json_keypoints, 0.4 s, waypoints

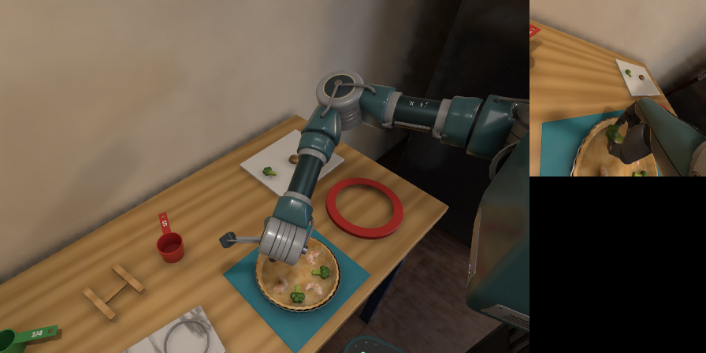R 450 12 887, -1 -1 -100, 44 -90 0, 15, tips 15 26 124, 15 67 126, 7 45 63, -10 43 56, -22 42 51. Base. Camera 262 422 1603, 32 -62 -72, -89 -46 0
{"arm": {"points": [450.3, 12.9, 1006.9, 441.9, 27.8, 886.8, 457.4, -3.4, 886.9], "thumb": [14.6, 26.1, 124.3], "index": [14.6, 67.2, 125.6], "middle": [6.7, 44.7, 63.1], "ring": [-10.2, 43.0, 56.0], "little": [-22.2, 42.2, 50.8]}, "base": [0.0, 0.0, 0.000]}

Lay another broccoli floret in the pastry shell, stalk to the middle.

{"arm": {"points": [440.4, 39.7, 996.6, 435.4, 48.5, 876.6, 443.9, 29.8, 876.6], "thumb": [15.7, 34.1, 122.3], "index": [16.6, 59.2, 123.6], "middle": [6.7, 44.5, 63.7], "ring": [-10.7, 42.5, 56.5], "little": [-21.8, 42.2, 50.7]}}
